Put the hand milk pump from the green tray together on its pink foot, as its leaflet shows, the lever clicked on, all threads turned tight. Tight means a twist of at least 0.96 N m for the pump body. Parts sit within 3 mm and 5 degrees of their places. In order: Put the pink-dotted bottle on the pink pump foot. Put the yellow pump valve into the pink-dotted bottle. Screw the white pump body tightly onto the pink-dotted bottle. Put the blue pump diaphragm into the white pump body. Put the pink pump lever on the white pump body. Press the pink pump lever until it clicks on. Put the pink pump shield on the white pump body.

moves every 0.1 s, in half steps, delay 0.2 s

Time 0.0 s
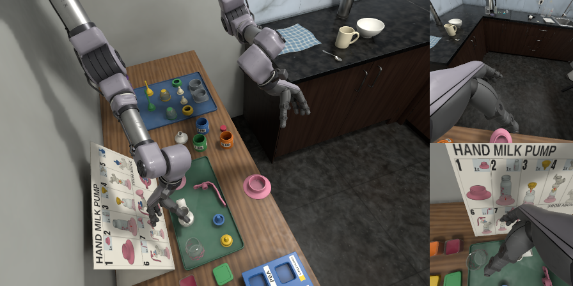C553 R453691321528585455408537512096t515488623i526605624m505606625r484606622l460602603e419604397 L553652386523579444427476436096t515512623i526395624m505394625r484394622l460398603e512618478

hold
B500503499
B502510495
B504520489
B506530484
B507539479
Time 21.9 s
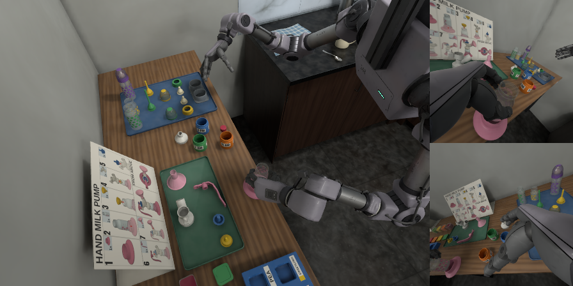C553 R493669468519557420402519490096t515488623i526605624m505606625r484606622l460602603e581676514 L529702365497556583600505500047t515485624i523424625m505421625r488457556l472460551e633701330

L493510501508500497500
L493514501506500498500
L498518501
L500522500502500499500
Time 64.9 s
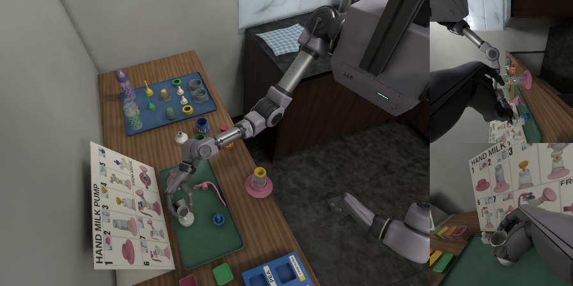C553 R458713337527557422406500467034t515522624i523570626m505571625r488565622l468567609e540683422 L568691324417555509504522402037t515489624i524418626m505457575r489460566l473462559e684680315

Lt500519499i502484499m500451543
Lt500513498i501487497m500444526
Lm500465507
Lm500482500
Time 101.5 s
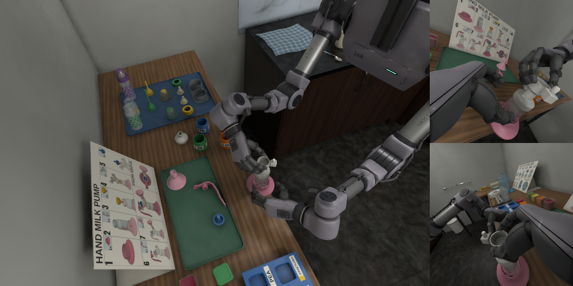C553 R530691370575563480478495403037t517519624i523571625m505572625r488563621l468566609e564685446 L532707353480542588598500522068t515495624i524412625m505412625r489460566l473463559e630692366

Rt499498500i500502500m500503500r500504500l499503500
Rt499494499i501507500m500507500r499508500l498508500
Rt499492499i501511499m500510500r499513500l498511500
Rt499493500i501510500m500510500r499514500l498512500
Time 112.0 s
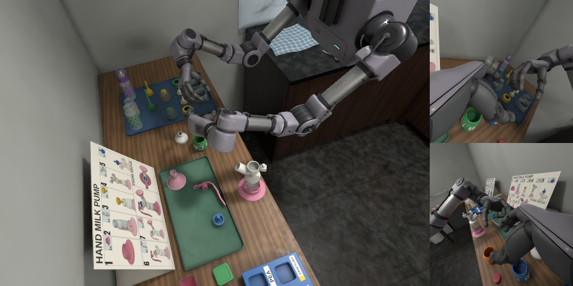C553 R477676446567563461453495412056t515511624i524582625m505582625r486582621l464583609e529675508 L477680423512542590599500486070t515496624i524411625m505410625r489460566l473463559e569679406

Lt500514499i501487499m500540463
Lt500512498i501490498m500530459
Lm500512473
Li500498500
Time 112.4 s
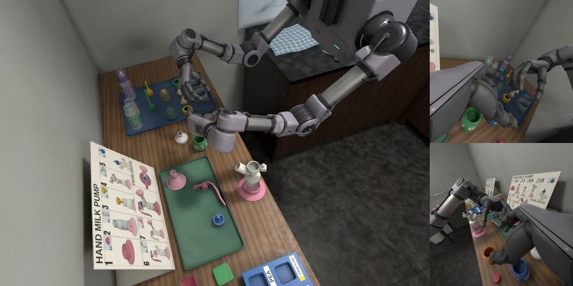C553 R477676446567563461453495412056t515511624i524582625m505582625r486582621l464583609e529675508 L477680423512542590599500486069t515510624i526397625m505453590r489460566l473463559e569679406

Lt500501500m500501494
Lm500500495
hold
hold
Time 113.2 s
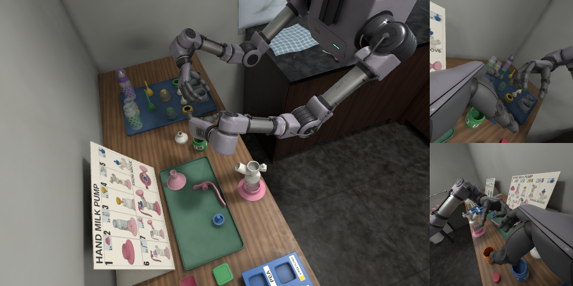C553 R477676446567563461453495412056t515511624i524582625m505582625r486582621l464583609e528675508 L478683415506543590600498494065t515509624i525402626m505456574r489460566l473463559e572681401

L520538396494472492500t500490500i499510500
L520538393494472492500t500490500i499510500
L521536394494472492500t500489500i499510500
L522538396494472492500t500489500i499510500
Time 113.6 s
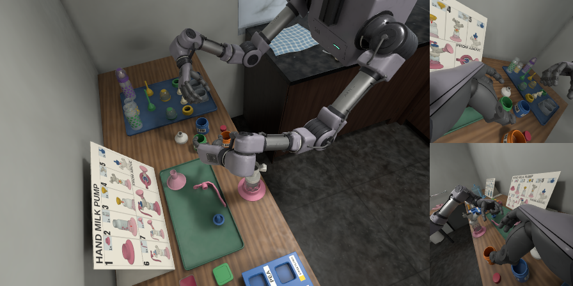C553 R477676446567563460453495412056t515511624i524582625m505582625r486582621l464583609e529675508 L482691391490547587598492516045t515496625i524415626m505456574r489460566l473463559e583684389

L522538396495472494500t500489500i499511500
L523540393495472494500t500491500i500505500
L521538394492472493500t500492500i500505500
L520536396492472493500t500500499i500505499
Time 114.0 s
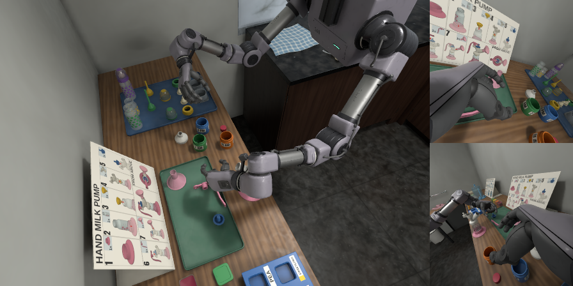C553 R477676446567563460453495412056t515511624i524582625m505582625r486582621l464583609e529675508 L487700367475552582592488536026t515483625i523427626m505456574r489460566l473463559e591683379

L520538396494472492500t501485497i498521495m500500498r500500498l500500499
L520538393494472492500t500499500i500501500m500500501r500500501l500500501
L519536398494474492500t500498500i500500501m500500501r500500501
L518532410494476492500t499504501i501490502l500500501
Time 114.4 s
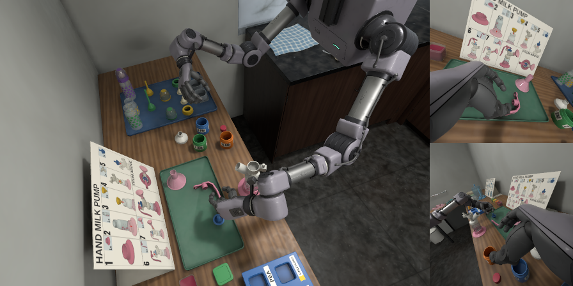C553 R477676446567563460453495412056t515511624i524582625m505582625r486582621l464583609e529675508 L491708343461557572582485555009t516473623i522440623m505456573r489460565l473463559e595679372

L514526430495480494500
L508516455496486498500
L502508480
hold
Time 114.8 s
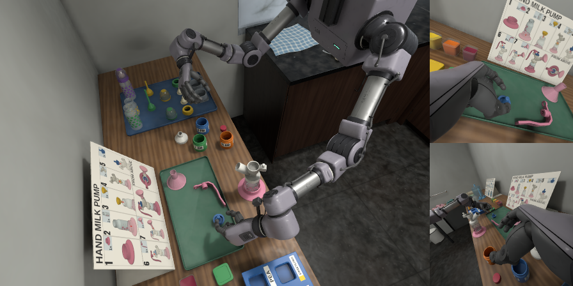C553 R477676446567563460453495412056t515511624i524582625m505582625r486582621l464583609e529675508 L494714327454561564572484567018t515477624i522431625m505456574r489460566l473463560e594676368

hold
hold
L493512511
L488524520500498500500
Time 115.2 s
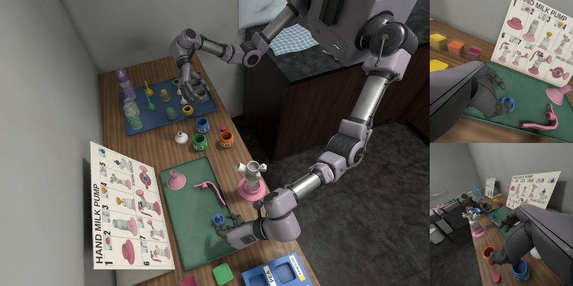C553 R477676446567563461453495412056t515511624i524582625m505582625r486582621l464583609e529675508 L494714326453561564572485568018t515477624i523430625m505456574r489460566l473463560e594676368

L484526525
L485526522
L488520514
L493514508
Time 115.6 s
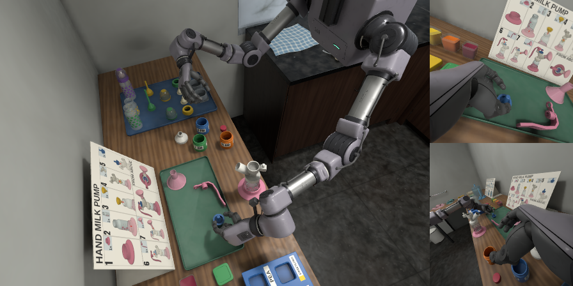C553 R477676446567563461453495412056t515511624i524582625m505582625r486582621l464583609e529675508 L491720331453561563571485568018t515477624i523430625m505456574r489460566l473463560e592677372

L498506504
hold
L500500500
Lt500498500i500501500
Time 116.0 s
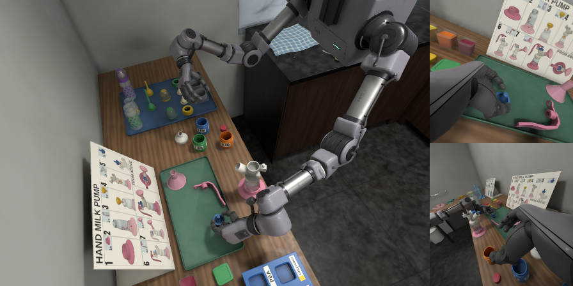C553 R477676446567563461453495412056t515511624i524582625m505582625r486582621l464583609e529675508 L490722332453561563571485568018t515477624i523430625m505456574r489460566l473463560e591678373

Lt500495500i500504500
Lt500495500
Lt500496500i500504500
Lt500496500i500504500
Li500504500
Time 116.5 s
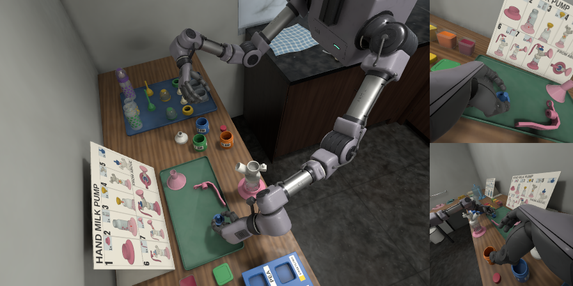C553 R477676446567563461453495412056t515511624i524582625m505582625r486582621l464583609e529675508 L490722332453561563571485568011t515472624i522434625m505456574r489460566l473463560e591678373

Lt500496500i500504500
Lt500496500i500504500
Lt500496500i500504500
Lt500496500i500504500
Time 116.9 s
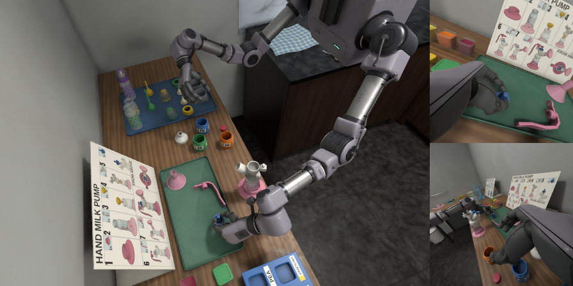C553 R477676446567563461453495412056t515511624i524582625m505582625r486582621l464583609e529675508 L490722332453561563571485568004t515468624i522439625m505456574r489460566l473463560e591678373

Lt500496500i500504500
Lt500500499i500501500
Lt501493498i500507497m500500499r500500499l500500499
Lt502486495i499514494m500500497r500500497l500500497
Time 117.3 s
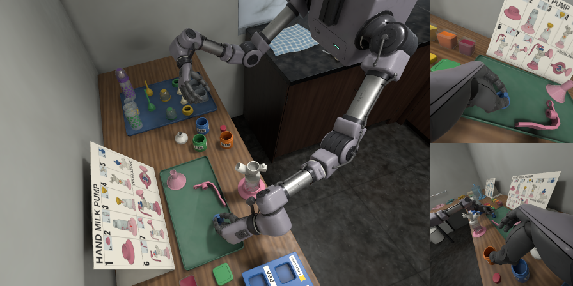C553 R477676446567563461453495412056t515511624i524582625m505582625r486582621l464583609e529675508 L490722332453561563571485568001t515465624i521442626m505456574r489460566l473463560e591678373

Lt502481493i498518492
Lm500500497r500500497l500500497
Lm500500497r500500497l500500498
Lt504483494m500500497l500500498
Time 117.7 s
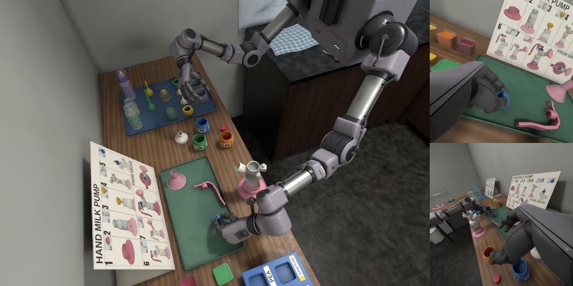C553 R477676446567563461453495412056t515511624i524582625m505582625r486582621l464583609e529675508 L490722332453561563571485568000t514463623i521444625m505456571r489460563l473463557e591678373

Lm500500497r500500497l500500498
hold
Lm500500497r500499497l500499498
L500488500
L501464502i499518492m500500497r500499498l500499498
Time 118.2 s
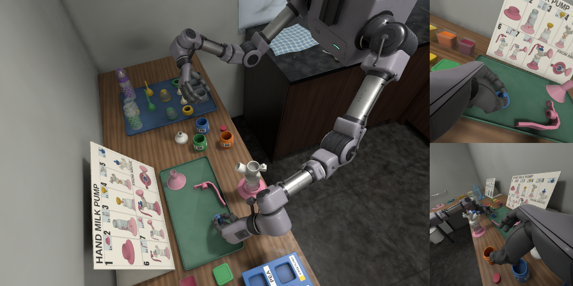C553 R477676446567563461453495412056t515511624i524582625m505582625r486582621l464583609e529675508 L490722332453561563571485568000t514463623i521444625m505456567r489460559l473463554e591678373

L506440508500502497500
L518426519500504497500m500499498r500499498l500499499
L529416533502508499500
L543418545503512498500
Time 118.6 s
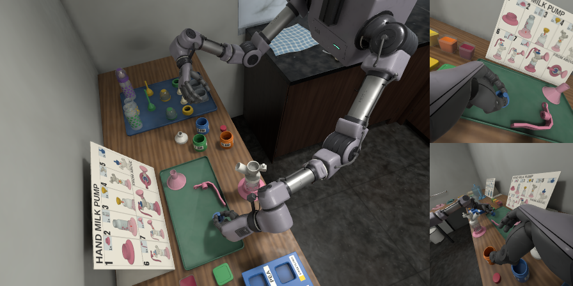C553 R477676446567563461453495412056t515511624i524582625m505582625r486582621l464583609e528675508 L491712333454562564572484568000t513463623i521444625m505456564r488458557l473461552e596680372

L549418553502514496500t505483494r500499500l500499499
L552420556502514496500
L554422559502516496500
L558428561502516496500
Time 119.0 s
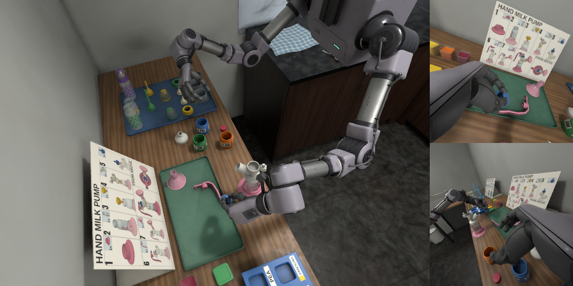C553 R477676446567563461453495412056t515511624i524582625m505582625r486582621l464583609e528675508 L501694344460563567576482562000t513463623i521444625m505455563r488457556l472460551e609681368

L561438561503516498500
L564454562505514496500
L556474552505512496500
L540492537503510498500t506482494
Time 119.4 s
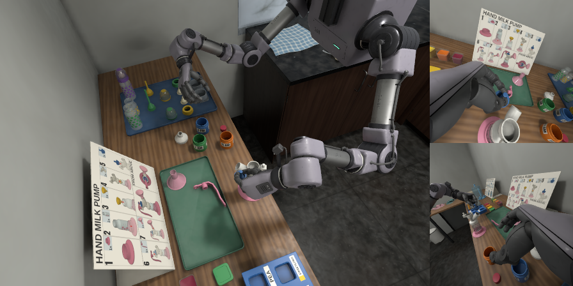C553 R477676446567563461453495412056t515511624i524582625m505582625r486582621l464583609e528675508 L514679357469563571582479554000t513463623i521444625m505455563r488457556l472460551e624677360

L522498521
L509500508
hold
hold
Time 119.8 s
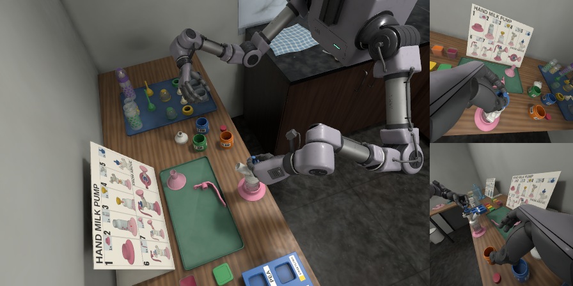C553 R477676446567563461453495412056t515511624i524582625m505582625r486582621l464583609e529675508 L522677365474563573584477549000t514463624i521444625m505455563r488457556l472460551e631673357

hold
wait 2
L500500497
hold
L500500500
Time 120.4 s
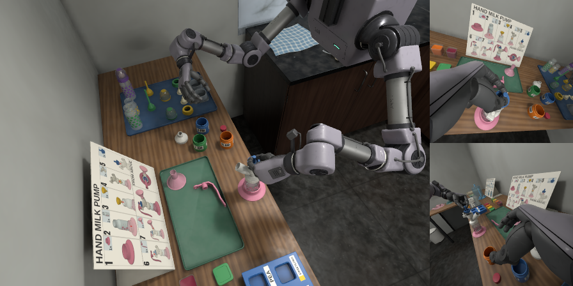C553 R477676446567563461453495412056t515511624i524582625m505582625r486582621l464583609e529675508 L522677364474562574584477549000t514463624i521444625m505455563r488457556l472460551e631673357

hold
hold
L498504501498500497500
L500508503495500494500
L500512503496500495500
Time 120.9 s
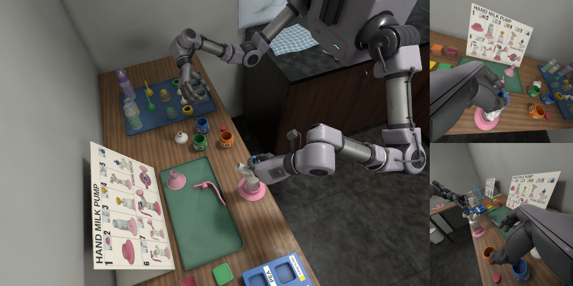C553 R477676446567563461453495412056t515511624i524582625m505582625r486582621l464583609e529675508 L522677364474563574584477549000t514463624i521444625m505455563r488457556l472460551e631673357

L498516501t507482493
L500522500499500498500
L500522500
L500518500
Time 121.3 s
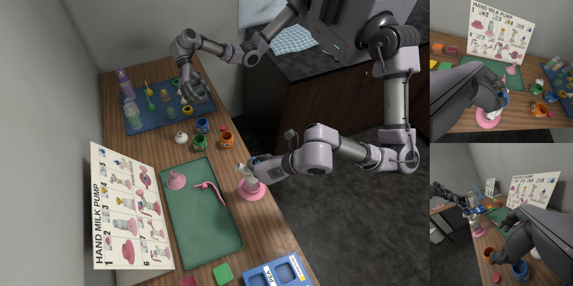C553 R477676446567563461453495412056t515511624i524582625m505582625r486582621l464583609e529675508 L521681365476565572583476550000t515463624i521444625m505455563r488457556l472460551e629676360

L500512500
L500506500
hold
hold
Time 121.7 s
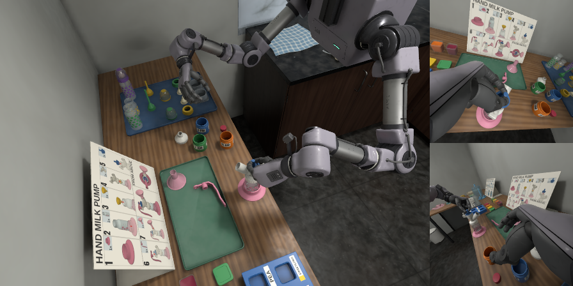C553 R477676446567563461453495412056t515511624i524582625m505582625r486582621l464583609e529675508 L522684365476565572583476550000t516463624i521444625m505455563r488457556l472460551e629678361

Lt502491497i499509496
Lt500499500i500501500
Lt500501500i500499500
hold
